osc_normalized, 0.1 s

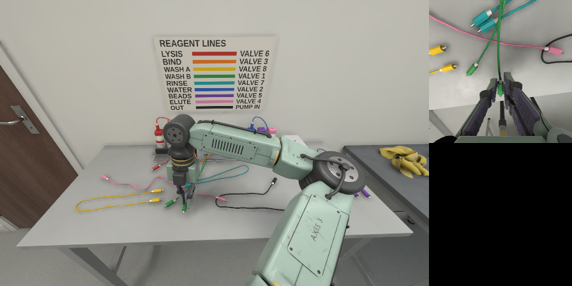R 552 133 909, -14 1 -99, -5 -100 0, 12. Base. Head 6 36. Camera 243 9 1364, 81 8 -58, 10 -100 0

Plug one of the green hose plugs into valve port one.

[0.000, 0.000, 0.016, 0.000, 0.000, 0.000, 1.00, 0.000, 0.000, 0.000, 0.000, 0.000]
